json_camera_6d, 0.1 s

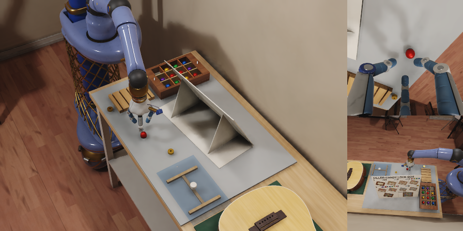R -136 32 1833, -1 67 74, -85 39 -36, 44, tips 0 -30 147, 26 15 147, -26 15 147. Base. Camera 1441, 0 -68 -73
{"arm": {"position": [-0.136, 0.032, 1.833], "rotation": [0.533, 0.629, -0.566, -0.846, 0.390, -0.364], "gripper": 0.044, "thumb": [0.000, -0.030, 0.147], "index": [0.026, 0.015, 0.147], "middle": [-0.026, 0.015, 0.147]}, "base": [0.000, 0.000, 0.000]}

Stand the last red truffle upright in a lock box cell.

{"arm": {"position": [-0.131, 0.049, 1.824], "rotation": [0.533, 0.621, -0.574, -0.846, 0.389, -0.365], "gripper": 0.044, "thumb": [0.000, -0.030, 0.147], "index": [0.026, 0.015, 0.147], "middle": [-0.026, 0.015, 0.147]}, "base": [0.000, 0.000, 0.000]}
